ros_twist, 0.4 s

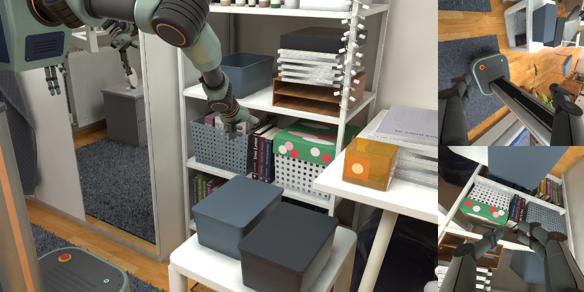R 481 -492 818, 74 8 -67, -31 92 -24, 23, tips 0 -21 145, 12 19 147, -12 19 147. L 325 231 909, -16 -60 -79, -17 -77 62, 126, tips 0 75 145, 12 -74 147, -12 -74 147. Camera -585 -1107 1282, 76 51 -39, 56 -83 -1

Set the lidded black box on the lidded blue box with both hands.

right_twist: {linear: {x: -0.133, y: -0.144, z: -0.095}, angular: {x: -0.76, y: 0.24, z: -0.28}}
right_gripper: {position: 0.023}
right_thumb: {thumb_x: 0.000, thumb_y: 0.000, thumb_z: 0.000}
right_index: {index_x: 0.000, index_y: 0.000, index_z: 0.000}
right_middle: {middle_x: 0.000, middle_y: 0.000, middle_z: 0.000}
left_twist: {linear: {x: 0.000, y: 0.000, z: 0.000}, angular: {x: 0.00, y: 0.00, z: 0.00}}
left_gripper: {position: 0.126}
left_thumb: {thumb_x: 0.000, thumb_y: 0.000, thumb_z: 0.000}
left_index: {index_x: 0.000, index_y: 0.000, index_z: 0.000}
left_middle: {middle_x: 0.000, middle_y: 0.000, middle_z: 0.000}
